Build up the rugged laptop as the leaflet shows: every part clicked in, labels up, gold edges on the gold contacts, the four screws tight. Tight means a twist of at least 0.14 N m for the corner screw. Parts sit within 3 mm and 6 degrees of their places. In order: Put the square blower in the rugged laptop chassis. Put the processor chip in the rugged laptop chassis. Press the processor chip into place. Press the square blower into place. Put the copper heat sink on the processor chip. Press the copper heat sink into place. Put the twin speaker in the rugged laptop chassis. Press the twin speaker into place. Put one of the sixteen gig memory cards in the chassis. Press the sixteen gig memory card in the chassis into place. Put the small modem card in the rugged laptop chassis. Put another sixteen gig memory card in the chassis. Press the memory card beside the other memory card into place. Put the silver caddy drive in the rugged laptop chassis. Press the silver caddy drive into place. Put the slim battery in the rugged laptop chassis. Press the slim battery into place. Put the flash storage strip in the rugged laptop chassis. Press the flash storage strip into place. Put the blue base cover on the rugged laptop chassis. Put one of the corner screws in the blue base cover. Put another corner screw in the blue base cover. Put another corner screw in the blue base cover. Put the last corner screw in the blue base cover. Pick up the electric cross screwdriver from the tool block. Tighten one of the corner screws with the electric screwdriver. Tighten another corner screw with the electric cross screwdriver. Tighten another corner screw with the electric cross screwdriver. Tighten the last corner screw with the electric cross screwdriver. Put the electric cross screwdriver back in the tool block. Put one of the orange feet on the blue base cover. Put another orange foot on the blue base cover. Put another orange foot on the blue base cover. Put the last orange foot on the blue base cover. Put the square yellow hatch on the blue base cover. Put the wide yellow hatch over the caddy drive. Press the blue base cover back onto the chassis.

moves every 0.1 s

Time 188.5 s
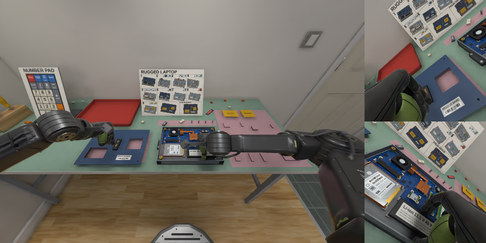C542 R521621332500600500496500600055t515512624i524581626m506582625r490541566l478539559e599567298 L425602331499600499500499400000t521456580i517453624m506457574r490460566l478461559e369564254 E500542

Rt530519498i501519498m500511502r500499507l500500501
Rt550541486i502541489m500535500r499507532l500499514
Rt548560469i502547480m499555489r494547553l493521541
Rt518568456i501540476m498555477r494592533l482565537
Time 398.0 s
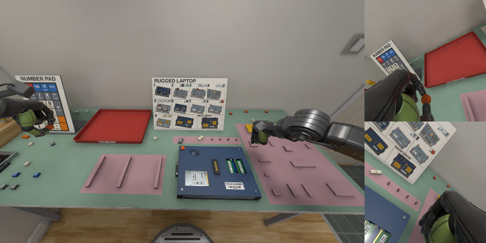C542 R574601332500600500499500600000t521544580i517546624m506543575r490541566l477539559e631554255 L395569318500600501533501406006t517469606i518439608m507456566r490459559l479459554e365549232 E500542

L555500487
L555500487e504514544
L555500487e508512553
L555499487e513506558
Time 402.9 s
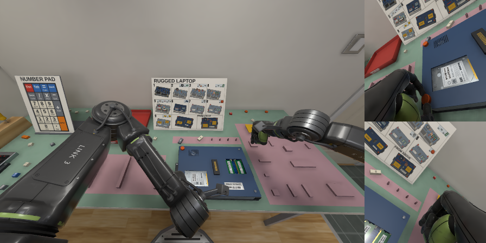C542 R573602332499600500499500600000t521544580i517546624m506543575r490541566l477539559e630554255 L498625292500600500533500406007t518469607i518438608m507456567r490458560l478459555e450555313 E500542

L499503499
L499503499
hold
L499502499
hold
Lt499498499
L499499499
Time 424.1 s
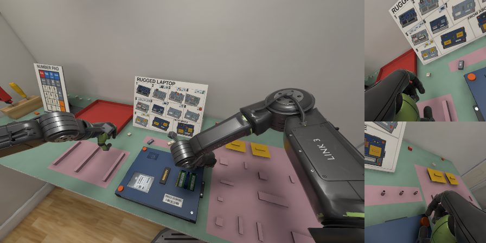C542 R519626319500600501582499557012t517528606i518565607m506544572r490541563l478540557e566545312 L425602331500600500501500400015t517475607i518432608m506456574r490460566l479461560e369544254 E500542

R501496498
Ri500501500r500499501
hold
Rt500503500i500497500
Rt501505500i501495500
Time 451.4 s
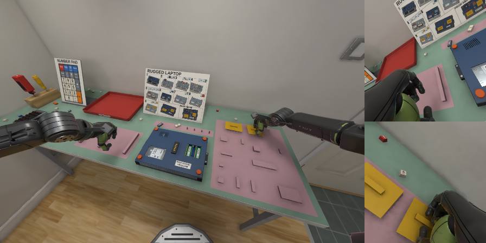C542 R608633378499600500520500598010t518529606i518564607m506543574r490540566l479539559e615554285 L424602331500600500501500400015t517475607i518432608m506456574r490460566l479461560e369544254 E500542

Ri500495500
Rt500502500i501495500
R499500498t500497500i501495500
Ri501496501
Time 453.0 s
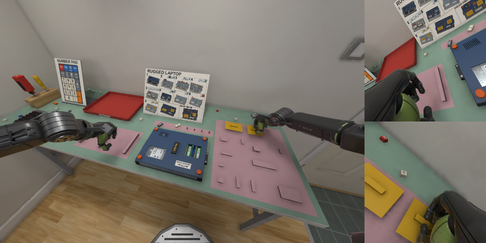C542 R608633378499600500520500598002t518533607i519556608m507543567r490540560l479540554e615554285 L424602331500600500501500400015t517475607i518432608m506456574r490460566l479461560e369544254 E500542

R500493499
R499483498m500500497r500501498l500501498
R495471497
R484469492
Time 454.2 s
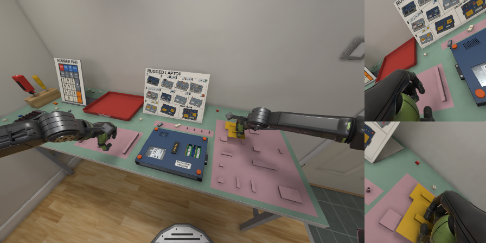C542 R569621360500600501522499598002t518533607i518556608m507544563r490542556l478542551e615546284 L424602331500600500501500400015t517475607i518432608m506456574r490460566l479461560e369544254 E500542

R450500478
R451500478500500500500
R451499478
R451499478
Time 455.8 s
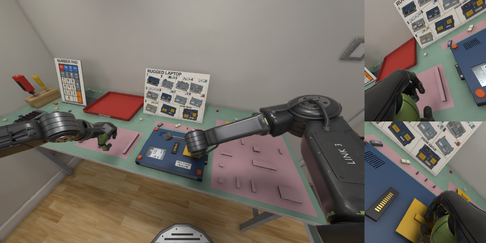C542 R512623335499600500523500597002t518533606i518556608m507544563r490542556l478542551e580548309 L425603331500600500501500400015t517475607i518432608m506456574r490460566l479461560e369544254 E500542

R503505501501498503500
R504504501501498502500
Rt499502498i502493496m500501500r500501500
R501500499
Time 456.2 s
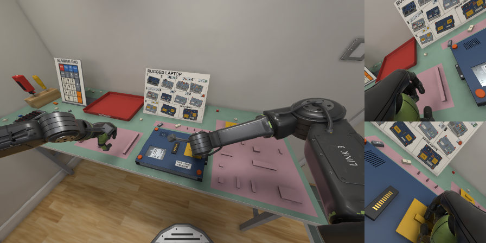C542 R513625336497600501520500598002t518533606i519556608m507545563r490542556l478542551e582550308 L425603331500600500501500400015t517475607i518432608m506456574r490460566l479461560e369544254 E500542

hold
hold
R501498499500504501500
R501497499500508500500
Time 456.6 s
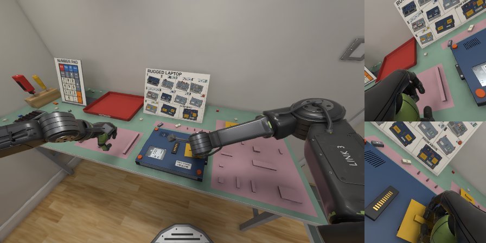C542 R513625336496600501522500597002t517533606i520556608m507545563r490543556l478542551e582550309 L425603331500600500501500400015t517475607i518432608m506456574r490460566l479461560e369544254 E500542

R500498499500508500500
R500500499500505500500
hold
hold
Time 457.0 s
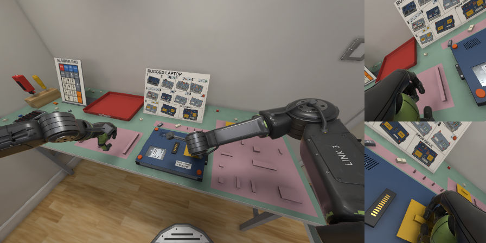C542 R513625336496600501530500595002t517533606i520556608m507545563r490543556l478542551e580551309 L425603331500600500501500400015t517475607i518432608m506456574r490460566l479461560e369544254 E500542

hold
R501501499500501500500
R501505499500503500500
R501508500
R501510500
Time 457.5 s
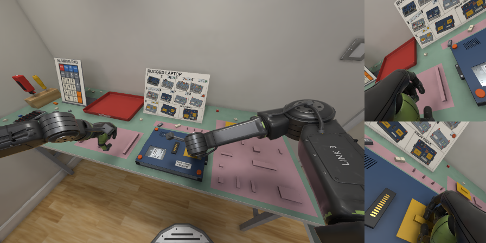C542 R513627336496600502533500595002t517533606i520556608m507545563r490543556l478542551e579552310 L425603331500600500501500400015t517475607i518432608m506456574r490460566l479461560e369544254 E500542

R501513499
R502514499t501503498
R502514499
R502515499
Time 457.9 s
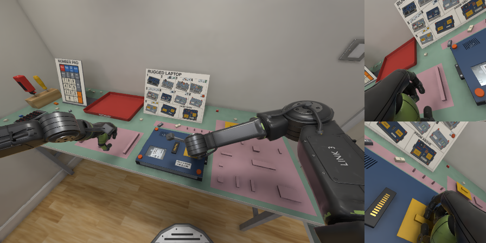C542 R513627337496600503533499595002t517534605i520557606m507545563r490543556l478542551e579553311 L425603332500600500501500400015t517475607i518432608m506456574r490460566l479461560e369544255 E500542

R502516499
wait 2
R501504501499500500500t500501499i500496499
R502505500498500499500t500499500i500499500
R502503499t500498500i500502500
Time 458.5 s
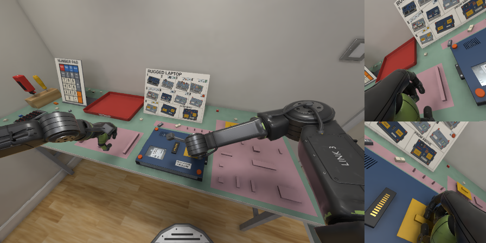C542 R513627336496600502533499595003t517533605i520556606m507545563r490543556l478542551e579552310 L425603331500600500501500400015t517475607i518432608m506456574r490460566l479461560e369544255 E500542

R501498499t500496501i500504500
R501493499
R502488500t500499500i500501500
R507479503t500499500i499505501m500499504r500500503l500500502
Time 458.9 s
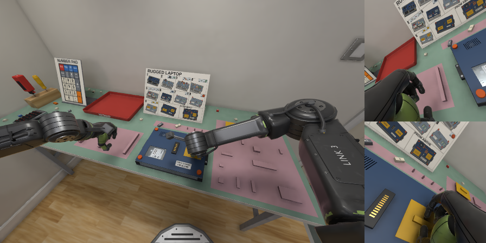C542 R513625336497600501533500594008t517530606i520560606m507545563r490543556l478542551e580551309 L425603331500600500501500400015t517475607i518432608m506456574r490460566l479461560e369544254 E500542

R514473509i498505501m500498507r500500504l501498505
R527480519499499500500m500498507r501496505l501497504
R540492527t500499501m500500506r500498505l501498504
R546498531499499499500m499500504r500500503l500500503
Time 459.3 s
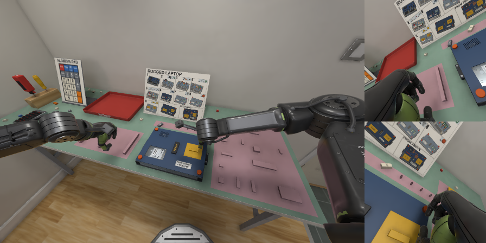C542 R524617344497600500532501595010t517529606i518565607m507543571r490540562l479539556e590546305 L425603331500600500501500400015t517475607i518432608m506456574r490460566l479461560e369544254 E500542

R546500532m499500503r500501503l500500503
R545499532m500500502r500500502
R546499532500499500500i499501501
R546499531r500499501l500500501
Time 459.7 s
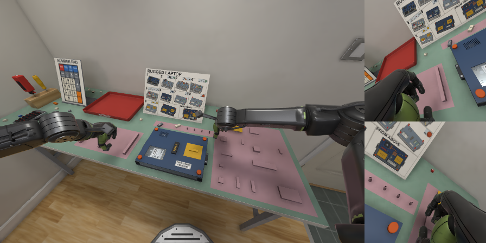C542 R543617359498600499531501595011t517528607i518565608m506543574r490541565l478539559e601546298 L424603331500600500501500400015t517475607i518432608m506456574r490460566l479461560e369544254 E500542

R546499531
R545499531500500499500r500500501
R545499532500499499500
R545499532e502501499
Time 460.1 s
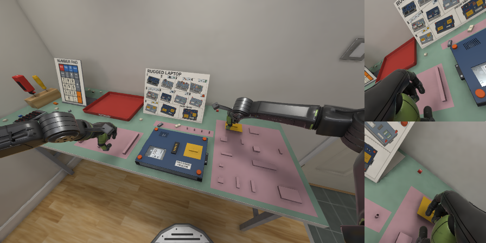C542 R563618373500600499530502596012t517528607i517566608m506543574r490540566l478539560e606547294 L424603331500600500501500400015t517475607i518432608m506456574r490460566l479461560e369544254 E500542

R544501530
R537510525500500499500
R528520518
R514514509
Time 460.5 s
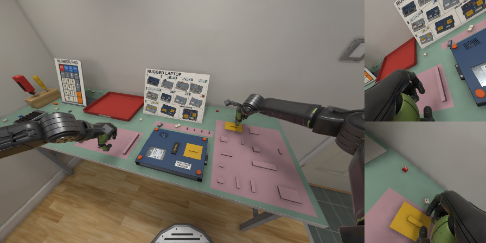C542 R579623384501600498529502596012t517528607i517566608m506543574r490540566l478539560e605551295 L424603331500600500501500400015t517475607i518432608m506456574r490460566l479461560e369544254 E500542

R503504502501499500500
R499499499
hold
hold
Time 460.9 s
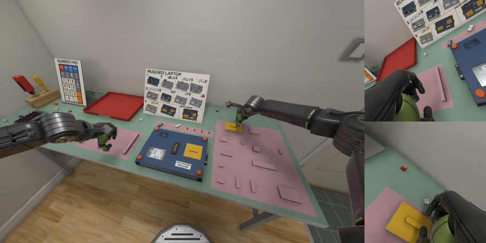C542 R580624385501600498528501596012t517528607i517566608m506543574r490540566l478539560e605552295 L424603331500600500501500400015t517475607i518432608m506456574r490460566l479461560e369544254 E500542

hold
hold
R499499499
hold
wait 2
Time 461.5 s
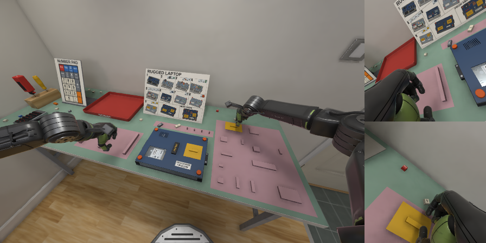C542 R579624385501600498528501596012t517528607i517566608m506543574r490540566l478539560e604552295 L424603331500600500501500400015t517475607i518432608m506456574r490460566l479461560e369544254 E500542

R499508499
R498517499500499500500
R498519499
R499517499500499500500
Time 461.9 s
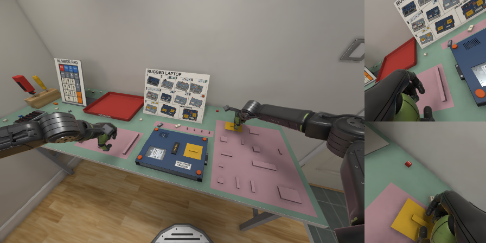C542 R579631385501600498528502596012t517528607i517566608m506543574r490540566l478539560e603554296 L424603331500600500501500400015t517475607i518432608m506456574r490460566l479461560e369544254 E500542

R499514499
R499511499
R500505499
hold
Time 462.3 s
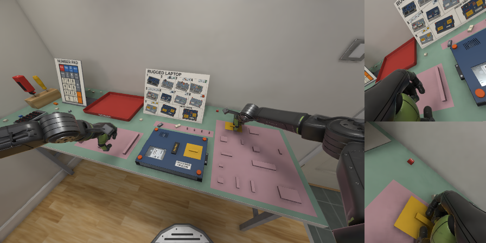C542 R578634385501600499527501596011t517528607i518565607m506543574r490540566l478539560e603557297 L424603331500600500501500400015t517475607i518432608m506456574r490460566l479461560e369544254 E500542

hold
Rt500501500i500500501
Rt500505500i500496501
R500502498
R500501498i500496501
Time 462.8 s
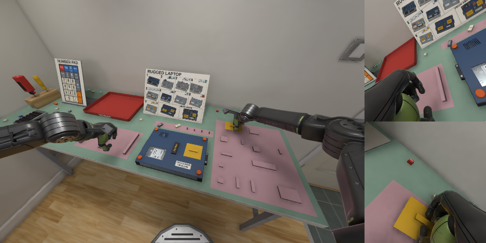C542 R578634386501600499527501596006t517532607i518563607m506543574r490540566l478539560e602557297 L424603331500600500501500400015t517475607i518432608m506456574r490460566l479461560e369544254 E500542

Rt500502500i500496501
R500500497t500497500i500495501
hold
Ri501495500
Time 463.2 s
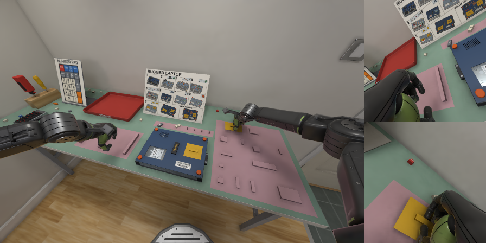C542 R578634385501600499527501596005t517530607i518558608m507543574r490540566l478539560e603556297 L424603331500600500501500400015t517475607i518432608m506456574r490460566l479461560e369544254 E500542

Ri501495500
Rt500502499i500499499
Rt501504498i500498498m500500498r500500498l501500499
Rt501507497i501497497m500500497r500500497l501500497
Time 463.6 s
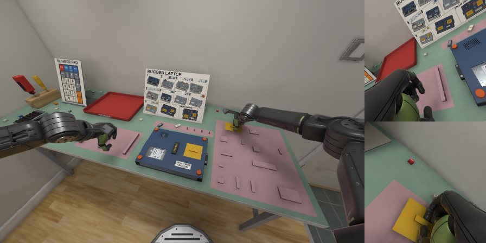C542 R578634385501600498527501596003t517531606i519555607m507544574r490540566l478539559e603557297 L424603331500600500501500400015t517475607i518432608m506456574r490460566l479461560e369544254 E500542

R501499499i501496498m500500497
Rt500505498i501494498m500500497r500500497l501500497
Rm500500497r500500497
Rm500500497l500500498
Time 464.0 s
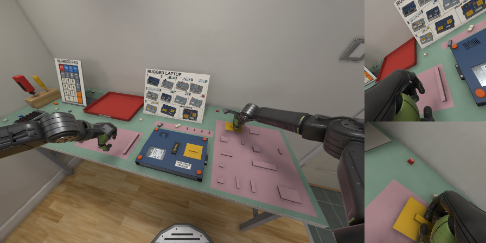C542 R578634385501600498527502596002t518533606i519556608m507544570r490540562l479539556e603556297 L424603331500600500501500400015t517475607i518432608m506456574r490460566l479461560e369544254 E500542

Rm500500497r500500497l500500498
R501499499
R500497499m500500497r500501497l500501498
R500493499
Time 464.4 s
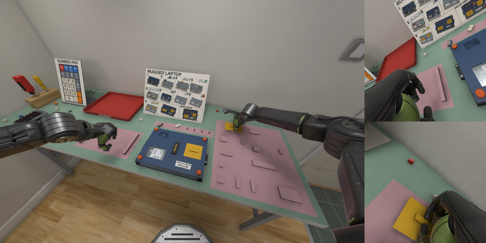C542 R578634385501600498527502596002t518533606i519556608m507544566r490540559l479540553e603556297 L424603331500600500501500400015t517475607i518432608m506456574r490460566l479461560e369544254 E500542

R499483499i501493496m500500497l500501498
R499472499m500501498r499501498
R499462499501499500500
R500454498
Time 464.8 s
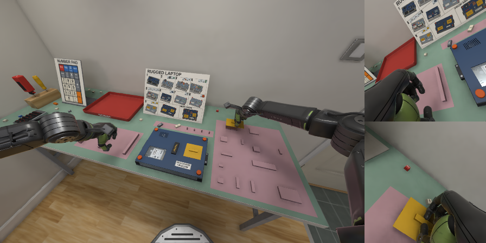C542 R578623385501600499527501596002t518534606i518556608m507544563r490542556l478541552e605551295 L424603331500600500501500400015t517475607i518432608m506456574r490460566l479461560e369544254 E500542

R500449498501500501500m500501499r500502499l500501499
R500449499
R500462499
R500482499
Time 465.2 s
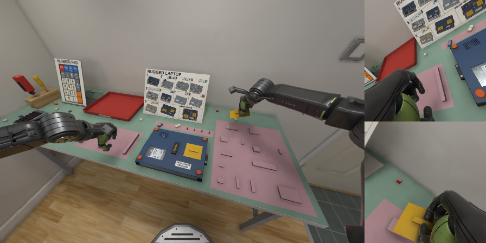C542 R578603385500600500527500596002t518533607i519556608m507545562r490543556l478542551e607544293 L424603331500600500501500400015t517475607i518432608m506456574r490460566l479461560e369544254 E500542

hold
hold
hold
B501504500
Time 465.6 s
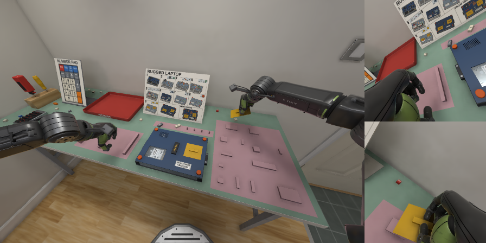C542 R578603385500600500527500596002t518533607i519556608m507545562r490543556l478542551e607543292 L424603331500600500501500400015t517475607i518432608m506456574r490460566l479461560e369544254 E500542

B504515500
B508529500
B511541500
B513550500
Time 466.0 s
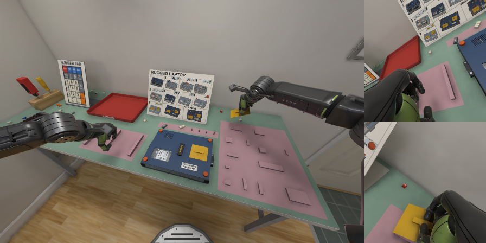C542 R577603385500600500527500596002t518533607i519556608m507545562r490543556l478542551e605543293 L423603331499600500501500400015t517475607i518432608m506456574r490460566l479461560e367544254 E500542

B514553500
B514552500
B513546500
B510537500
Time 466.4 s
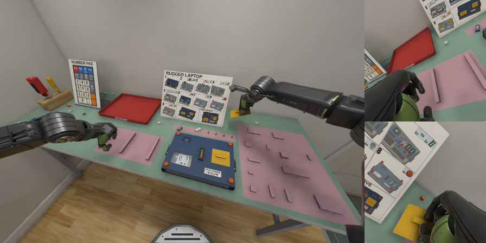C542 R578602385500600500527500596002t518533607i519556608m507545562r490543556l478542551e608543292 L425603331500600500501500400015t517475607i518432608m506456574r490460566l479461560e370544254 E500542

B507524500
hold
Rt499503498
hold
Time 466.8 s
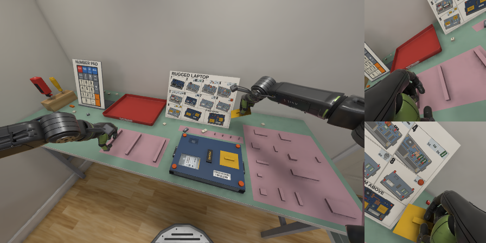C542 R579603384500600500527500596002t518533607i519556608m507545562r490543556l478542551e608543292 L425603331500600500501500400015t517475607i518432608m506456574r490460566l479461560e370544254 E500542

hold
hold
hold
hold
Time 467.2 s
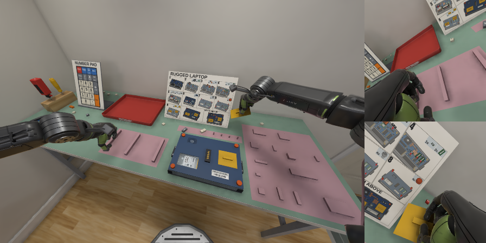C542 R578603385500600500527500596002t517533607i519556608m507545562r490543556l478542551e607543293 L424603331500600500501500400015t517475607i518432608m506456574r490460566l479461560e369544254 E500542

hold
hold
hold
R484503486
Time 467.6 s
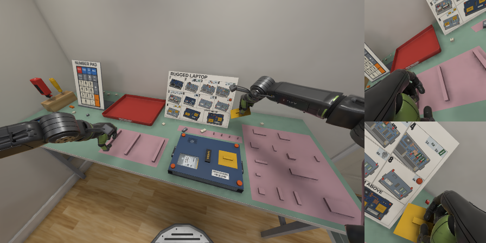C542 R578603385500600500527500596002t517533607i519556608m507545562r490543556l478542551e607543293 L424603331500600500501500400015t517475607i518432608m506456574r490460566l479461560e369544254 E500542

R468507472
R462509466
R463509467t499504496
R463509467500499500500
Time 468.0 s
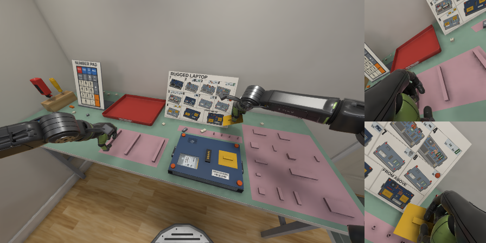C542 R563606372500600500527500596002t517533607i519556608m507545562r490543556l478542551e608543291 L424603331500600500501500400015t517475607i518432608m506456574r490460566l479461560e369544254 E500542

R462510467
R462510467
R462509467
R463509468
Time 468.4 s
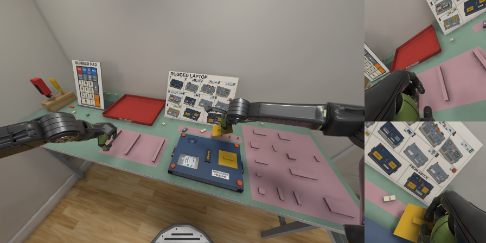C542 R547611358500600501526500597002t517533607i519556608m507545562r490543556l478542551e605544294 L424603331500600500501500400015t517475607i518432608m506456574r490460566l479461560e369544254 E500542

R463509468499499499500
R463509467
R462509467e476500517
R463510467500500500500
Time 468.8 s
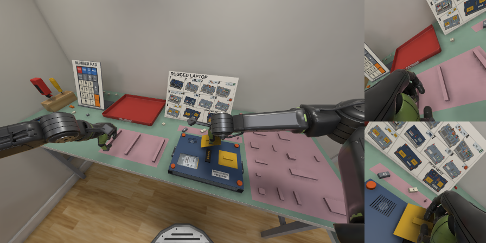C542 R530615343500600500525500597002t517533607i519556608m507545562r490543556l478542551e597545301 L424603331500600500501500400015t517475607i518432608m506456574r490460566l479461560e369544254 E500542

R463509467
R463509467
R463510468500499500500
R465511469
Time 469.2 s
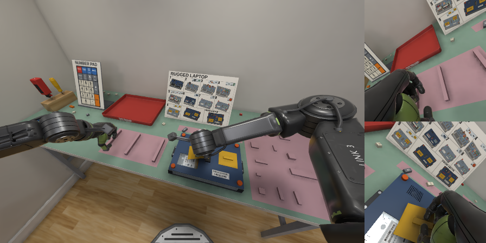C542 R514619329500600500525500597002t517533607i519556608m507545562r490543556l478542551e582548308 L425603331500600500501500400015t517475607i518432608m506456574r490460566l479461560e369544254 E500542

R469511473
R482507483
hold
hold
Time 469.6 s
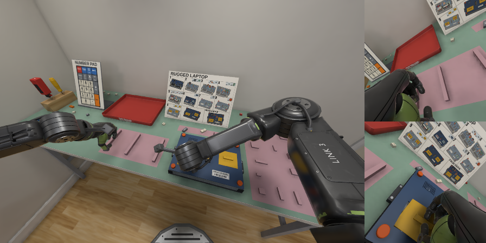C542 R506622322500600500525500597002t517534606i518557608m507545562r490543556l478542551e572551311 L425603331500600500501500400015t517475607i518432608m506456574r490460566l479461560e369544254 E500542

hold
R499502499500496500500
R498504501500493500500
R498506502500492500500
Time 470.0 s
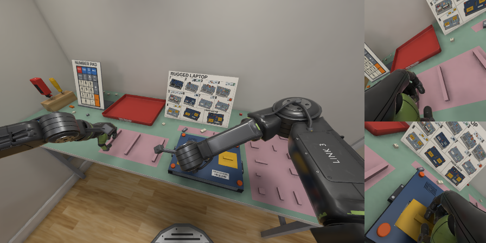C542 R505623323500600501521499598003t517534606i518558608m507545562r490543556l478542551e572551312 L425603331500600500501500400015t517475607i518432608m506456574r490460566l479461560e369544254 E500542

R498507503499493500500
hold
hold
R500500498500499500500
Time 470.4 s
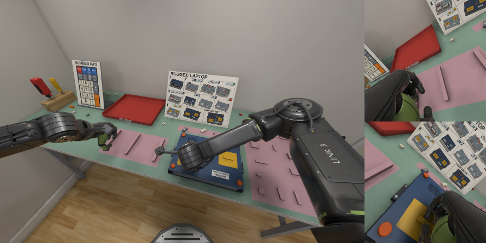C542 R505625323500600500515500599002t516534606i518557608m507545562r490543556l478542551e573552311 L424603331500600500501500400015t517475607i518432608m506456574r490460566l479461560e369544254 E500542

hold
hold
R499499498
R498499498
R497499498
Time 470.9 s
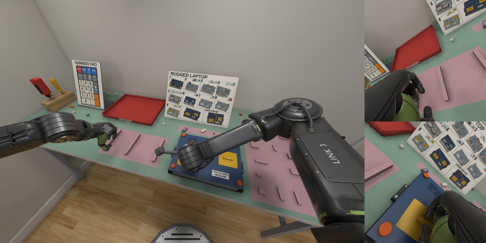C542 R505625323500600500515500599002t516534606i518558608m507545562r490543556l478542551e573551311 L424603331500600500501500400015t517475607i518432608m506456574r490460566l479461560e369544254 E500542

R497500498
Rt501502499
hold
hold
Rt500502499
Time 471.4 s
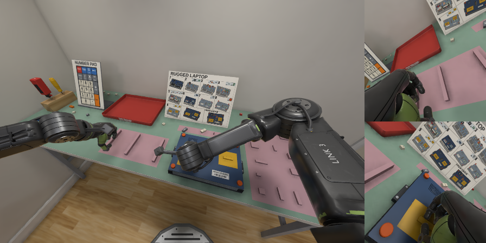C542 R504625323500600500515500599002t516534606i518557608m507545562r490543556l478542551e572552311 L424603331500600500501500400015t517475607i518432608m506456574r490460566l479461560e369544254 E500542

hold
R501499499
R502499500
R503498501
R504498501i502492495
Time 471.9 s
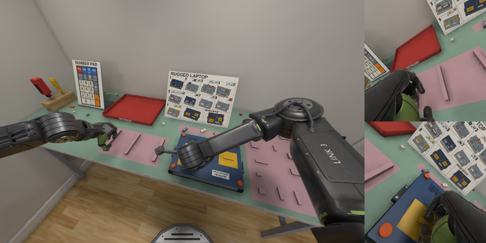C542 R505624324500600500514500599003t517533607i519556608m507545562r490543556l478542551e573551311 L425603331500600500501500400015t517475607i518432608m506456574r490460566l479461560e369544254 E500542

R504497501i502492495
R503495501
R502494500
R501493499
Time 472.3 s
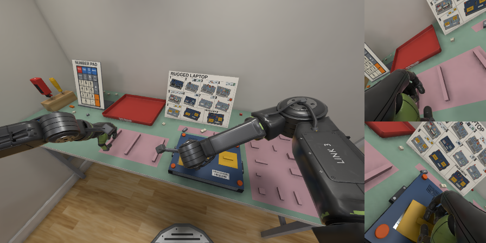C542 R506623324500600500514500599002t517533607i520555607m507545562r490543556l478542551e575550311 L425603331500600500501500400015t517475607i518432608m506456574r490460566l479461560e369544254 E500542

R501493499t500504496i501494497
R501493499
R501495499
hold
